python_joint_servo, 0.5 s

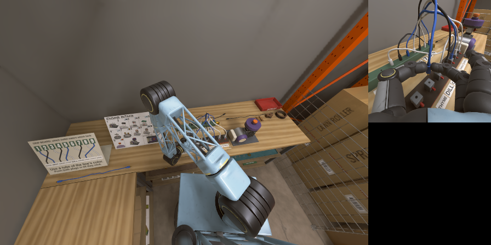R joints -44 67 6 127 84 -84 104, 528 141 143, 76 -62 -21, -63 -77 -1, 5, tips 0 -17 158, 30 95 176, 0 11 160, -30 95 176. Torso joints 661. Base. Head 3 53. Camera 15 208 1004, 60 3 -80, 5 -100 0
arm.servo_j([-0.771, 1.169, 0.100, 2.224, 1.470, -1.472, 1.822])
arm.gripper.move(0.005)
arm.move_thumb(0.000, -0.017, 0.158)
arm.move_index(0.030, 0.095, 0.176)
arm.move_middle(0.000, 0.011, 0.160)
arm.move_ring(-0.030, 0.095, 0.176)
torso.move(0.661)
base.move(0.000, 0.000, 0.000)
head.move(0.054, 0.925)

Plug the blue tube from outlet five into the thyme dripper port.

arm.servo_j([-0.770, 1.208, 0.099, 2.195, 1.469, -1.468, 1.829])
arm.gripper.move(0.000)
arm.move_thumb(0.000, -0.009, 0.153)
arm.move_index(0.030, 0.093, 0.177)
arm.move_middle(0.000, -0.001, 0.152)
arm.move_ring(-0.030, 0.093, 0.177)
